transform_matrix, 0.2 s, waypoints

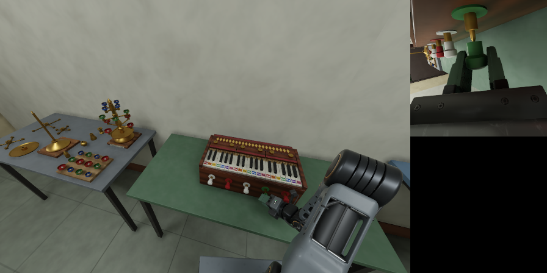R 428 -100 89, 70 50 -51, -13 -61 -78, 25. Base. Camera 26 170 792, 78 4 -62, 5 -100 0
matrix: 0.701 -0.127 0.702 0.428 -0.613 -0.612 0.500 -0.100 0.366 -0.781 -0.507 0.089; gripper: 0.025
base: 0.000 0.000 0.000

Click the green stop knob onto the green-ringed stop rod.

matrix: 0.700 -0.128 0.702 0.432 -0.613 -0.612 0.500 -0.101 0.366 -0.781 -0.507 0.089; gripper: 0.000
base: 0.000 0.000 -0.001
